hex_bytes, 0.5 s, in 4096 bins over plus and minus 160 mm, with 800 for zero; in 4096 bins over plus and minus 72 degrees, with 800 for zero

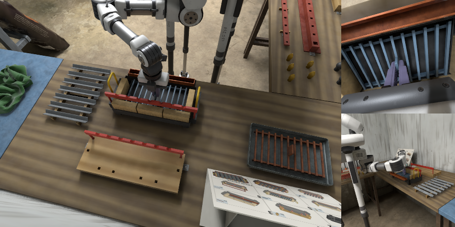R -82 704 479, 0 100 0, 98 0 -22, 6. Base. Camera 770, -2 88 48, 100 3 0

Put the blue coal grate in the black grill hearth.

7FE801872800800800C61800800800
